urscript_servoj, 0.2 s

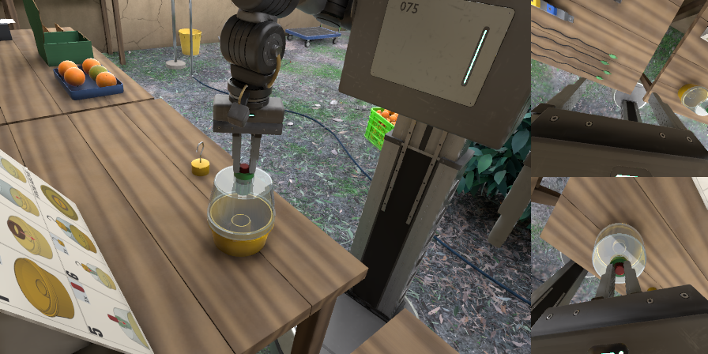R joints 113 20 -113 115 -68 13 136, 467 -144 998, 0 0 -100, 73 -68 0, 17. L joints 134 26 -130 88 -74 39 143, 560 294 1159, 0 0 -100, 0 -100 0, 110. Torso joints 745. Base. Camera 864 226 1340, -65 -52 -56, -67 74 9
servoj([1.9647, 0.3491, -1.9669, 2.0104, -1.1851, 0.2265, 2.3820]) # right
rq_move(216) # right
servoj([2.3317, 0.4595, -2.2678, 1.5361, -1.2995, 0.6762, 2.4993]) # left
rq_move(0) # left
set_torso([0.745])
set_base([0.000, 0.000, 0.0000])

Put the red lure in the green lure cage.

rq_move(181) # right
